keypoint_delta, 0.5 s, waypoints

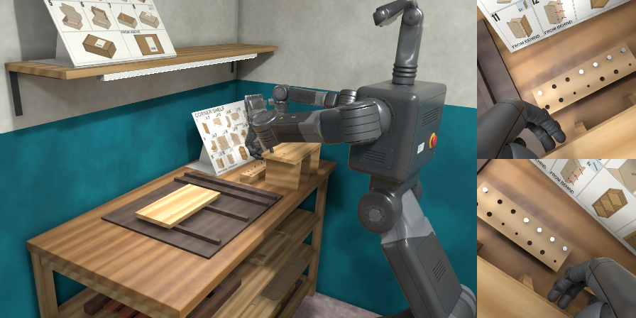R 229 541 1762, 52 77 -38, -66 64 39, 38, tips 15 21 124, 23 74 125, 6 74 125, -10 40 66, -22 39 60. L 132 540 1596, 64 76 -13, 67 -63 -39, 38, tips 15 -20 124, 24 -73 126, 6 -73 126, -10 -40 66, -22 -39 60. Base. Camera 689, 1 34 94, 100 -3 0

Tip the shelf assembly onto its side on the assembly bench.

R516503491503497499498503502t500500500i500500500m500500499r500499500l500501500 L514504491501498500502499500t500500500m500500500r500500500l500500500 B500500500
